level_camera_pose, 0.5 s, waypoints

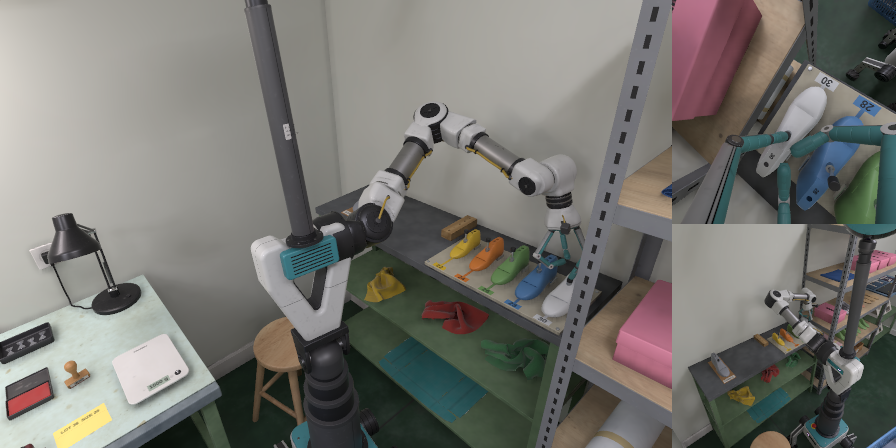R 570 729 913, 20 95 -22, -63 30 72, 9, tips 0 0 199, 13 8 146, -14 8 146. Base. Camera 813, -4 49 87, 100 9 0
R642682478520595478437530572009t500500500i500500500m500500500 B500500500

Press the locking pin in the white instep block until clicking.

R643673479519596479437529572009t500501501
